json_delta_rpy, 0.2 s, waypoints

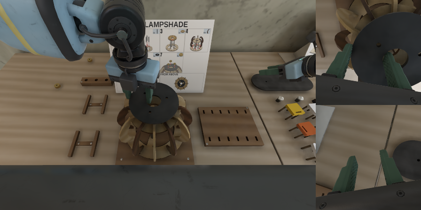R 592 -435 145, 62 30 -73, 44 -90 0, 38. L 417 55 209, -1 0 -100, -25 -97 0, 52. Base. Head 0 57. Camera 178 0 532, 54 0 -84, 0 -100 0

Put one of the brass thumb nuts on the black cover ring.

{"right": {"position": {"x": 0.1, "y": -0.1, "z": -0.2}}, "left": {"position": {"x": 0.0, "y": -0.1, "z": -3.6}, "rotation": {"roll": 0.6, "pitch": 0.0, "yaw": 0.2}, "grip": 0.38}, "base": {"forward": 0.1, "left": 0.0, "turn_left": 0.0}}
